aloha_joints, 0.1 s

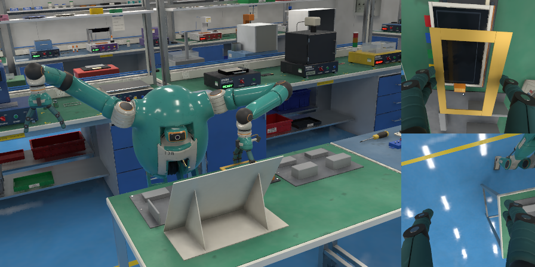R joints 89 146 -56 98 -57 106 77, 222 -575 324, 2 0 -100, 0 100 0, 126, tips 0 -75 146, 12 74 147, -12 74 147. L joints 109 85 -83 126 -82 80 74, 412 241 82, -1 0 -100, 99 17 -1, 115, tips 0 66 146, 12 -66 147, -12 -66 147. Torso joints 403. Base. Camera 1967 -358 824, -91 24 -33, 27 96 -5
[1.902, 1.484, -1.442, 2.199, -1.428, 1.391, 1.296, 0.91, 0.000, 0.066, 0.146, 0.012, -0.066, 0.147, -0.012, -0.066, 0.147, 1.555, 2.551, -0.975, 1.713, -0.991, 1.845, 1.335, 1.00, 0.000, -0.075, 0.146, 0.012, 0.074, 0.147, -0.012, 0.074, 0.147, 0.403, 0.000, 0.000, 0.000]

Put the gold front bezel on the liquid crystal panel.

[1.844, 1.619, -1.446, 2.267, -1.447, 1.359, 1.220, 0.79, 0.000, 0.059, 0.148, 0.012, -0.060, 0.148, -0.012, -0.060, 0.149, 1.554, 2.550, -0.974, 1.713, -0.992, 1.845, 1.336, 1.00, 0.000, -0.075, 0.146, 0.012, 0.074, 0.147, -0.012, 0.074, 0.147, 0.403, 0.000, 0.000, 0.000]
